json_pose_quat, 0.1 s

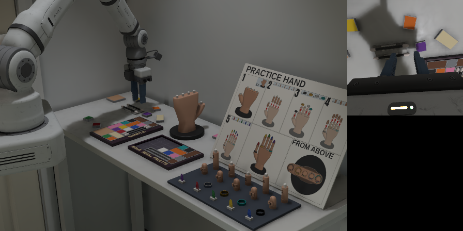R 517 375 58, -1 0 -100, 29 -96 0, 37. Base. Camera -34 -1532 737, 31 88 -35, 94 -35 -4
{"arm": {"position": [0.517, 0.375, 0.058], "rotation": [0.001, -0.989, -0.146, 0.003], "gripper": 0.037}, "base": [0.000, 0.000, 0.000]}

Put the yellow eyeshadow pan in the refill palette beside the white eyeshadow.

{"arm": {"position": [0.531, 0.436, 0.057], "rotation": [0.001, -0.990, -0.142, 0.003]}}
